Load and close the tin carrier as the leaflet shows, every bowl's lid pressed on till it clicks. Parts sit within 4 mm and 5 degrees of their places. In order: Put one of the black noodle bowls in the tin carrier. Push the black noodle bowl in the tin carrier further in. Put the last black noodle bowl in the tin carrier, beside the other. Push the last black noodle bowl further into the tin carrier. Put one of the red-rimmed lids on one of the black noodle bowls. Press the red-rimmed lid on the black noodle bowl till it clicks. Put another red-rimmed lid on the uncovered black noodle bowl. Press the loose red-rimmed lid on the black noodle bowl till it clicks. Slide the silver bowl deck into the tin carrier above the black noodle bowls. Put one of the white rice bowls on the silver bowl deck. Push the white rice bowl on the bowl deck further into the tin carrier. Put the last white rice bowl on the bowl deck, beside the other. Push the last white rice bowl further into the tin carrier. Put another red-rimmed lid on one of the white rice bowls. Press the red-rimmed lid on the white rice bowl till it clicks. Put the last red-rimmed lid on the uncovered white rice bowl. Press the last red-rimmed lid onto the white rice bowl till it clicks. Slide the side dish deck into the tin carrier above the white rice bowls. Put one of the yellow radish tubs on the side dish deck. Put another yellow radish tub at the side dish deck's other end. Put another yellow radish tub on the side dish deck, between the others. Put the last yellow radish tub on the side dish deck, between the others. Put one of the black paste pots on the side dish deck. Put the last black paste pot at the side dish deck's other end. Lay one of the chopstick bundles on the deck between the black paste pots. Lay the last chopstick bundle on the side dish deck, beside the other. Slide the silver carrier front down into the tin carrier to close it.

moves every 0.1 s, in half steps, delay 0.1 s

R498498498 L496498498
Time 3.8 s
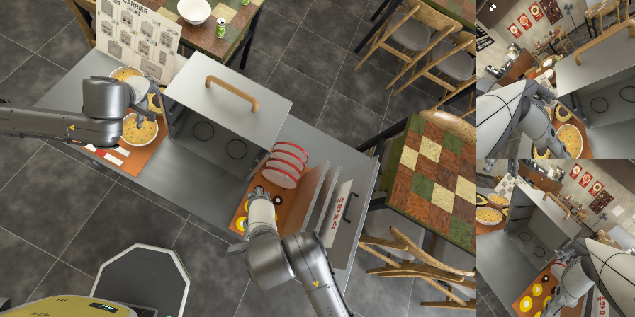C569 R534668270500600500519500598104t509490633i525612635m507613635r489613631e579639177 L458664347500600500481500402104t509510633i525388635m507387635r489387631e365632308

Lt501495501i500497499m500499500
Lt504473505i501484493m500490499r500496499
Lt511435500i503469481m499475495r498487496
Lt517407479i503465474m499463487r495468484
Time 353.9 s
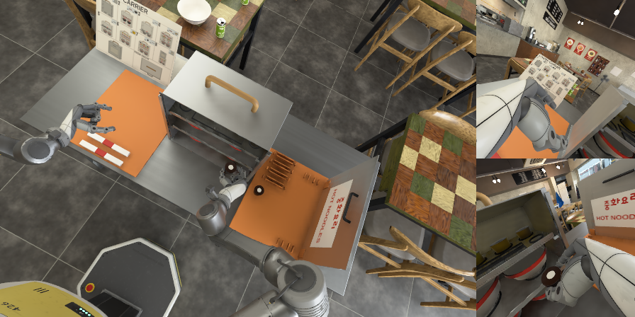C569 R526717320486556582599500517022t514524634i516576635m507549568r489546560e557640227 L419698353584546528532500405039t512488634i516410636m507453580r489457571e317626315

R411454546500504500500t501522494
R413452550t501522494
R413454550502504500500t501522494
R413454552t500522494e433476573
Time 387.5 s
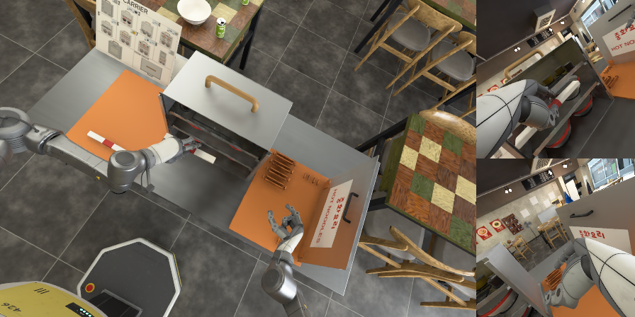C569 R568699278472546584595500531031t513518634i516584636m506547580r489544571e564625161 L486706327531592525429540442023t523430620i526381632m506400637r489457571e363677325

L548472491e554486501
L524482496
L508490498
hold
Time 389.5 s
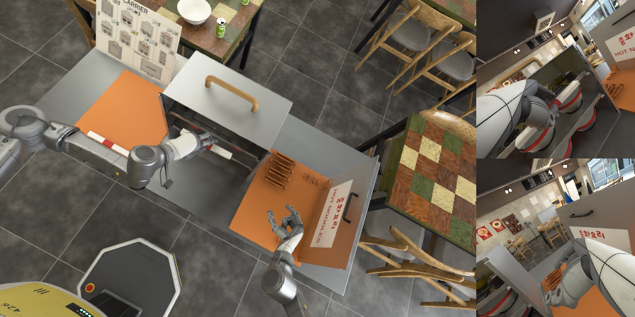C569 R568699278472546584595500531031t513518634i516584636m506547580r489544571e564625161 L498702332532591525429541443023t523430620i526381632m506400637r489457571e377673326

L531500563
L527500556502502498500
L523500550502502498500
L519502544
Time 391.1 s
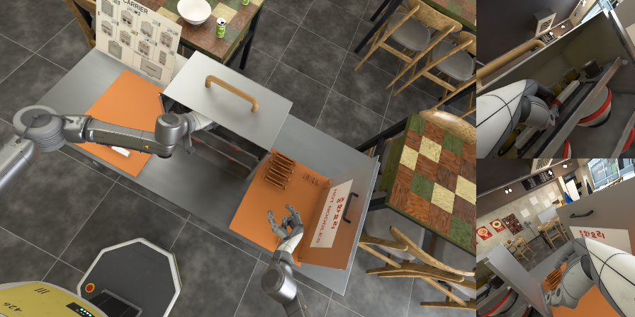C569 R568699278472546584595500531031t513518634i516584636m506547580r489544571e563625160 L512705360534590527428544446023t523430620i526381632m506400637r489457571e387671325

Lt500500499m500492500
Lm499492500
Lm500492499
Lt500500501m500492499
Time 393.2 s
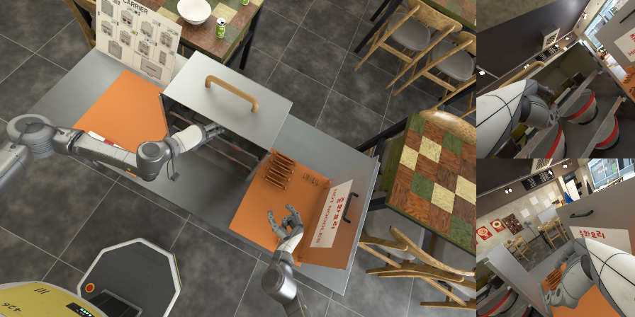C569 R568699278472546584595500531031t513518634i516584636m506547580r489544571e563625161 L502702340541582540432556453032t523430620i526381632m506383635r489457571e377681323

L469498443e492510496
L477498458e496506498
L486500476e500502498
L492500488
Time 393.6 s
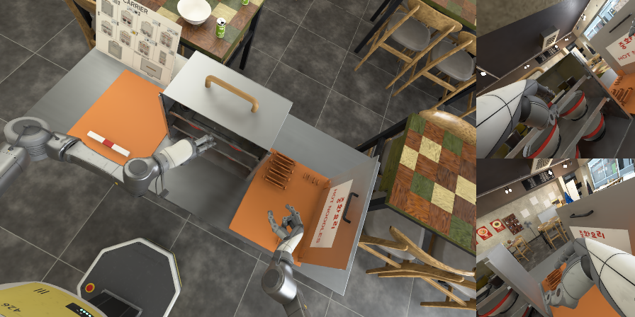C569 R568699278472546584595500531031t513518634i516584636m506547580r489544571e563625161 L496702327540582540432556452032t523430620i526381632m506383635r489457571e374684322

L496498496500500500500
hold
hold
L506498516498500502500
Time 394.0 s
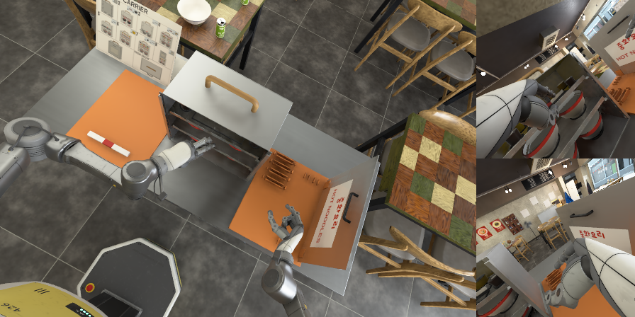C569 R568699278472546584595500531031t513518634i516584636m506547580r489544571e564625161 L495702326540583539432556452032t523430620i526381632m506383635r489457571e374684322

L517498538496500502500
L527496560494500502500e516474510
L533496573492500504500e522468512
L535496577492500504500e528466509
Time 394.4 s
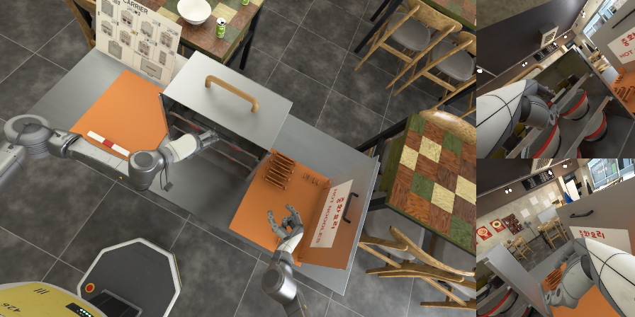C569 R568699278472546584595500531031t513518634i516584636m506547580r489544571e564625161 L500702335539585537431553451032t523430620i526381632m506383635r489457571e375682323

L535498573492500502500e530472505
L531500567494500502500
L527504560494500502500
L521506550
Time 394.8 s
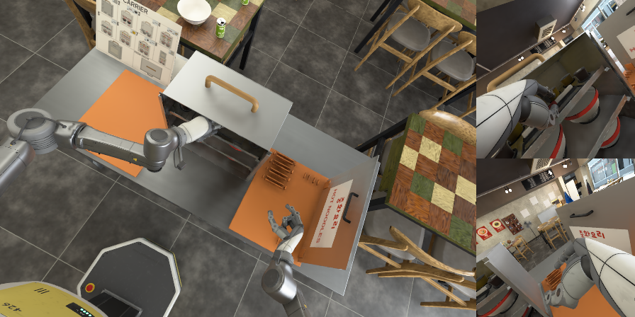C569 R568699278472546584595500531031t513518634i516584636m506547580r489544571e563625161 L507703350536588532429548448032t523430620i526381632m506383635r489457571e381675325

L517508540498500500500
L513508530498500500500
L508504522
L504500518
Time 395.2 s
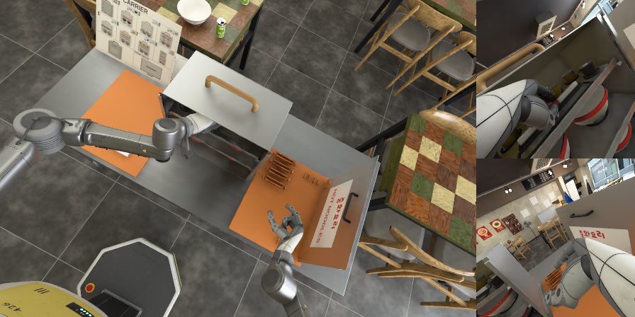C569 R568699278472546584595500531031t513518634i516584636m506547580r489544571e563625161 L511705358535589530429546447032t523430620i526381632m506383635r489457571e386674324

L504500514
L502498510
L502498506
hold
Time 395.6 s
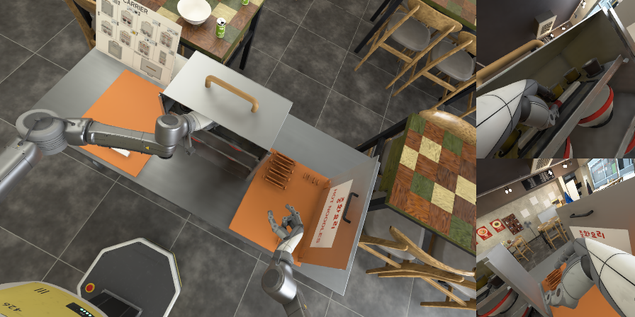C569 R568699278472546584595500531031t513518634i516584636m506547580r489544571e563625161 L512705361535589530429546447032t523430620i526381632m506383635r489457571e387674324

L496496496
L492494490
L488494484
L490494482e496496502
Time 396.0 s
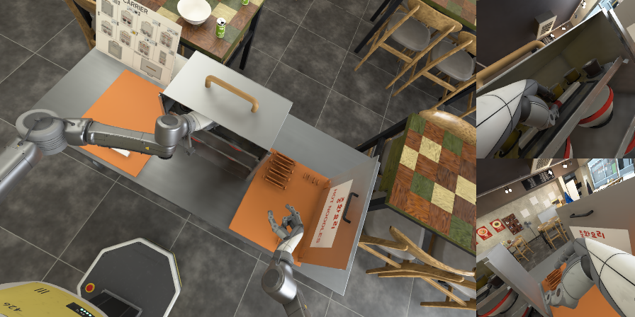C569 R568699278472546584595500531031t513518634i516584636m506547580r489544571e563625161 L512705360535589530429546447032t523430620i526381632m506383635r489457571e387674324

L490494486
hold
L496498496
hold
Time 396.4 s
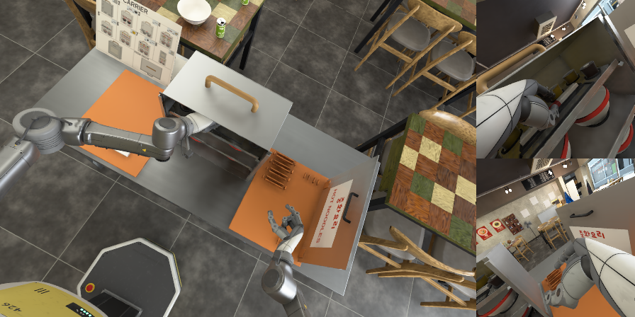C569 R568699278472546584595500531031t513518634i516584636m506547580r489544571e563625161 L511704357535589530429546447032t523430620i526381632m506383635r489457571e386673325

hold
L492494490
L486492480
L479490464502500498500
L473490452504500498500
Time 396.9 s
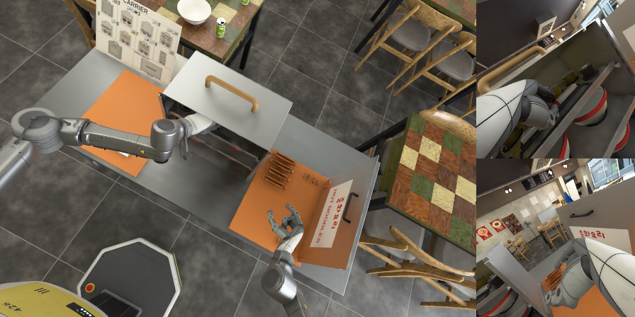C569 R568699278472546584595500531031t513518634i516584636m506547580r489544571e563625161 L509704355535589530429546447032t523430620i526381632m506383635r489457571e385674325

L465492435506500498500e474514500
L459492423506500498500e472516499
L450494413506500498500e470522497
L444496411506500498500e468526495
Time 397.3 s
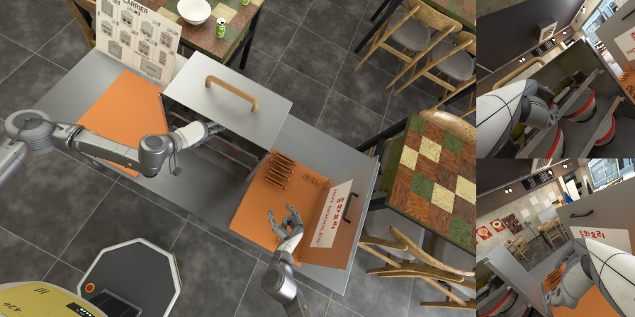C569 R568699278472546584595500531031t513518634i516584636m506547580r489544571e563625160 L503702341537586534430550449032t523430620i526381632m506383635r489457571e379677325

L433500419504500498500e458524495
L423502431e448520495
L409506450e432514495
L397510462498500502500e418508495
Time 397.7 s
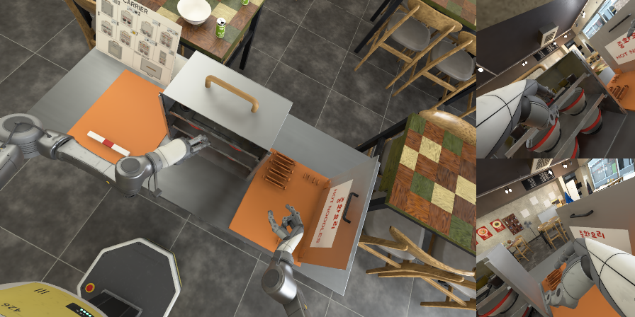C569 R568699278472546584595500531031t513518634i516584636m506547580r489544571e563625161 L489702326539585536431553450032t523430620i526381632m506383635r489457571e369682323

L389510472496500502500e404500494
L388510476494500504500
L388510478494500504500
L388512478494498504500
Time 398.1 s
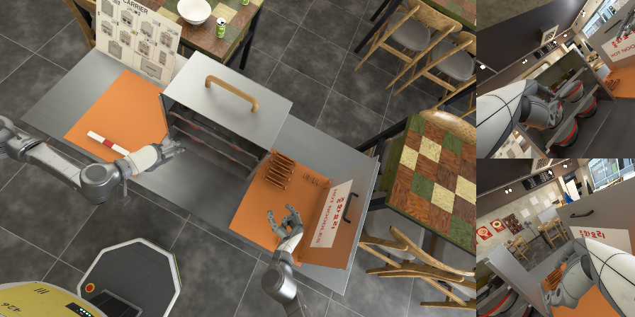C569 R568699278472546584595500531031t513518634i516584636m506547580r489544571e563625161 L467704320538586534431551449032t523430620i526381632m506383635r489457571e350683322

L388514480e389484470
L390518486496500504500e385474464
L394528496494500504500e383470456
L398538506e387468448
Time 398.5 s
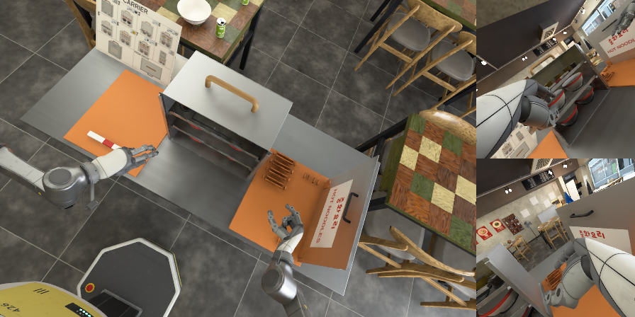C569 R568699278472546584595500531031t513518634i516584636m506547580r489544571e564625161 L445707316536588532430548447032t523430620i526381632m506383635r489457571e327681315

L402548518496498502500e391466442
L404556528496498502500e403462440
L409560532496500502500
L411560534496500502500
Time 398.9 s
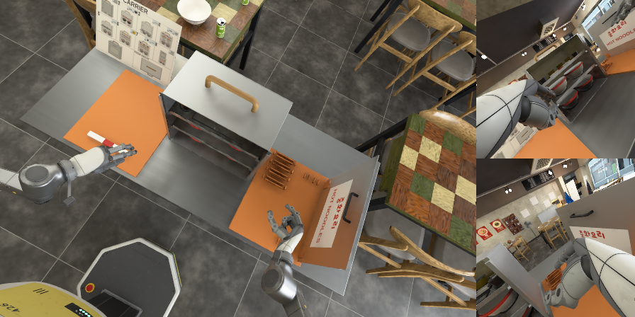C569 R568699278472546584595500531031t513518634i516584636m506547580r489544571e564625161 L425717320535589530430546445032t523430620i526381632m506383635r489457571e305674303

L411560534
L411562534496498502500
L417564536e461488455
L425566541498500500500
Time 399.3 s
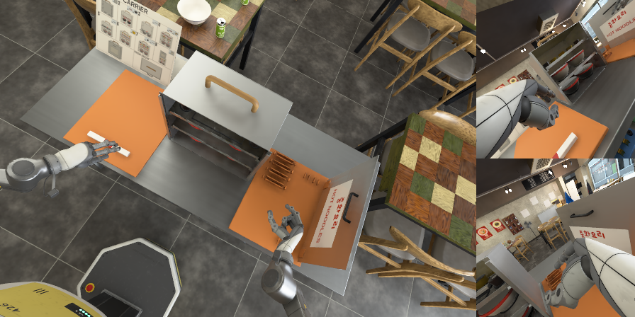C569 R568699278472546584595500531031t513518634i516584636m506547580r489544571e564625161 L407730327533590528429543444032t523430620i526381632m506383635r489457571e291668291

L439572551498500500500
L451576557
L465572559
L473566556
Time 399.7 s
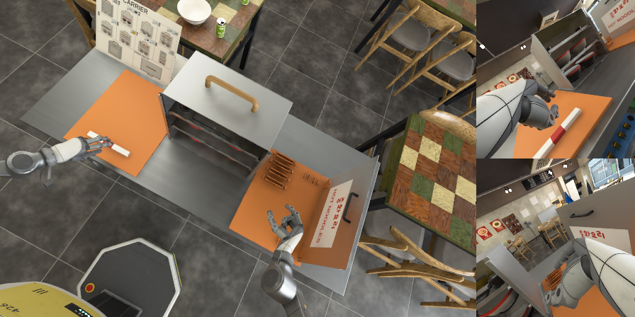C569 R568699278472546584595500531031t513518634i516584636m506547580r489544571e564625161 L395745338533590527429543444032t523430620i526381632m506383635r489457571e287674282

L483552546
L489536532
L494518516
L496506506
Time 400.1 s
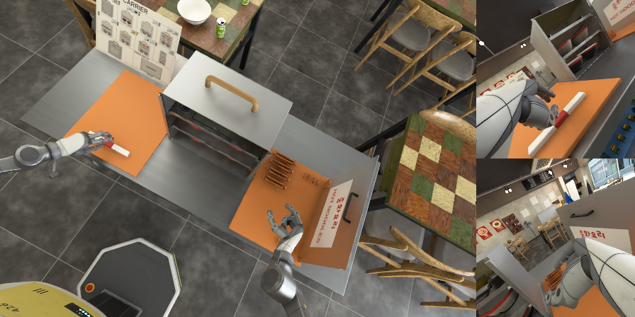C569 R568699278472546584595500531031t513518634i516584636m506547580r489544571e564625161 L392755347533590527429543444032t523430620i526381632m506383635r489457571e289690276

hold
hold
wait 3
L502500498
hold
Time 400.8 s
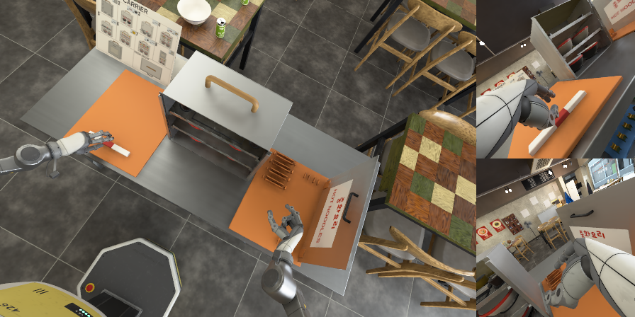C569 R568699278472546584595500531031t513518634i516584636m506547580r489544571e564625161 L392756347533590527429543444032t523430620i526381632m506383635r489457571e290691275

hold
hold
L500510500
L500522502
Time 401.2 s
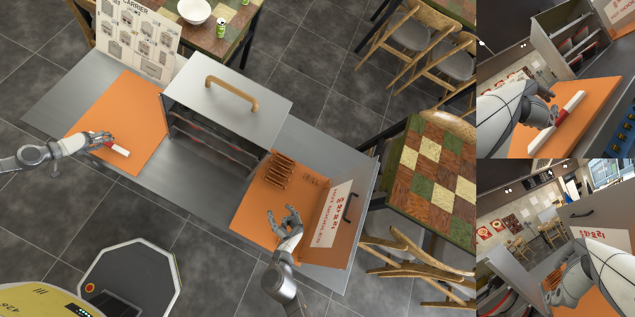C569 R568699278472546584595500531031t513518634i516584636m506547580r489544571e564625161 L392756347533590527429543444032t523430620i526381632m506383635r489457571e290691275

L500536502498502500500
L500540502
L500534504
L500522502
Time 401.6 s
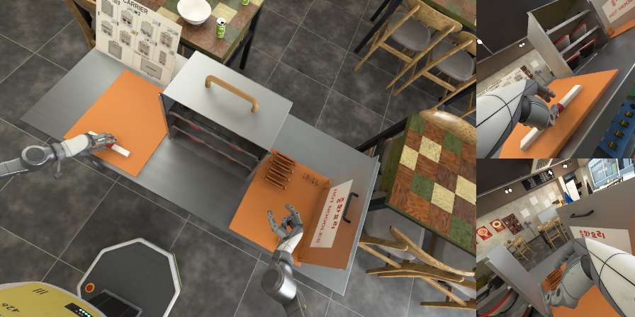C569 R568699278472546584595500531031t513518634i516584636m506547580r489544571e564625161 L392763348534591526429542444032t523430620i526381632m506383635r489457571e293699272

L500510500
hold
L498500500
hold
Lm500507501
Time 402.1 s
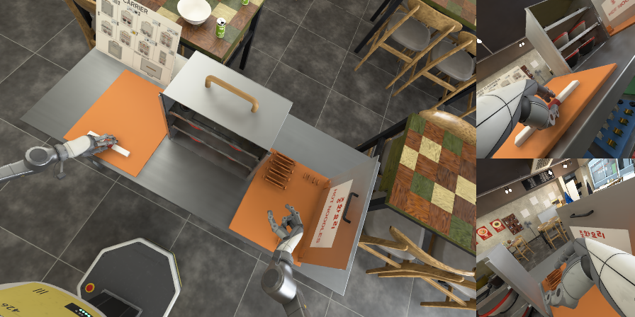C569 R568699278472546584595500531031t513518634i516584636m506547580r489544571e564625161 L392766349533591526429542444032t523430620i526381632m506383635r489457571e295703270

Lm501508501
Lm501508501
Lm500508501
Lm500508501
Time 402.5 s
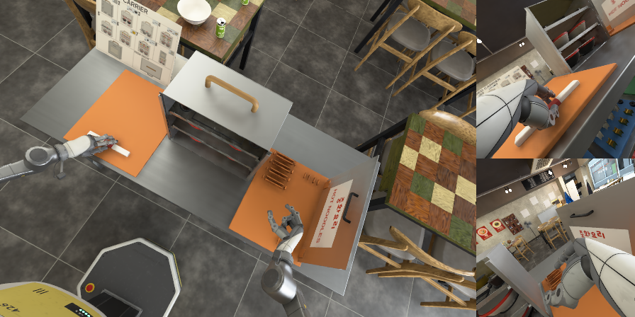C569 R568699278472546584595500531031t513518634i516584636m506547580r489544571e564625161 L392766349533591526429542444028t523430620i526381632m507392636r489457571e295703270

Lm500508500
Lm500508500
Lm500508500
Lt500499499m500508500
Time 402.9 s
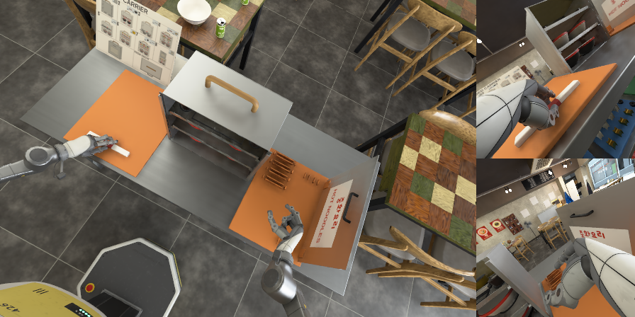C569 R568699278472546584595500531031t513518634i516584636m506547580r489544571e564625161 L393766349533591526429542444024t523431621i526381632m507400637r489457571e295703270

Lt500500499
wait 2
Lt501498498
L498496498t501496497
L498484498
L500468498
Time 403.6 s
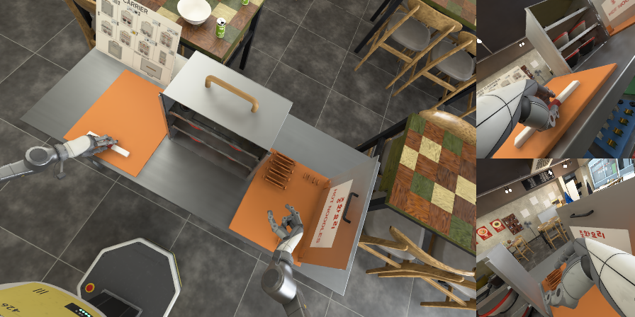C569 R568699278472546584595500531031t513518634i516584636m506547580r489544571e564625161 L392766348533591526429542444024t523432620i526381632m506401637r489457571e295703271

L508452498
L518440496
L540438489498500502500
L564440483e524398604
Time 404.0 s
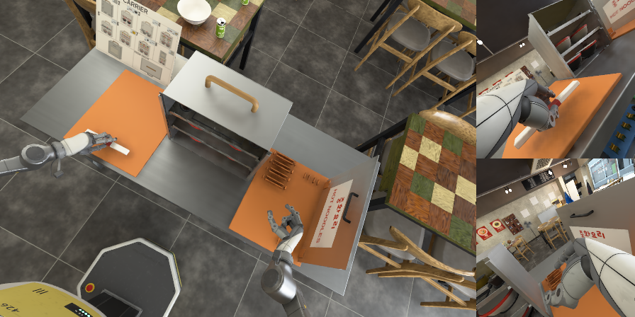C569 R568699278472546584595500531031t513518634i516584636m506547580r489544571e564625161 L394757348533591526429542444024t523431620i526381632m506401637r489457571e292692277

L580442481
L588444478498500500500
L590446476
L592446476498500502500
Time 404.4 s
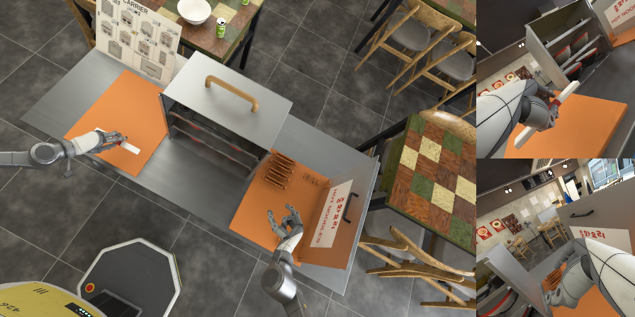C569 R568699278472546584595500531031t513518634i516584636m506547580r489544571e564625161 L410746345533591525429541443024t523431620i526381632m506401637r489457571e298675296

L592446478e569476567
L594444478
L596444478
L594444476
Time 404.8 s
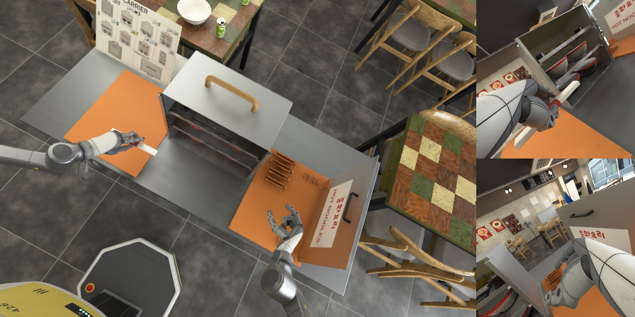C569 R568699278472546584595500531031t513518634i516584636m506547580r489544571e564625161 L429735341532592524429540442024t523431620i526381632m506401637r489457571e312671310

L594444476498500500500e587488550
L594444476e593484548
L594446476
L594448478
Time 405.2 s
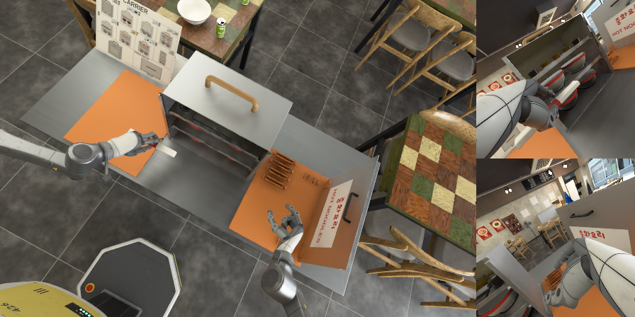C569 R568699278472546584595500531031t513518634i516584636m506547580r489544571e564625161 L449724337532592523429539442024t523431620i526381632m506401637r489457571e329669320

L594448476500500502500e603484534
L594448476e607478530
L594448476e606480522
L594448476e602478516
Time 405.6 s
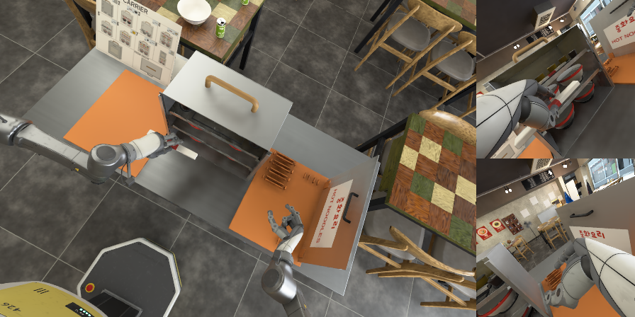C569 R568699278472546584595500531031t513518634i516584636m506547580r489544571e563625161 L469714332530592523428538442024t523431620i526381632m506401637r489457571e349666327

L592448476e602476510
L586452478500500500500e598476504
L568460483e574482501
L548470487e552484499
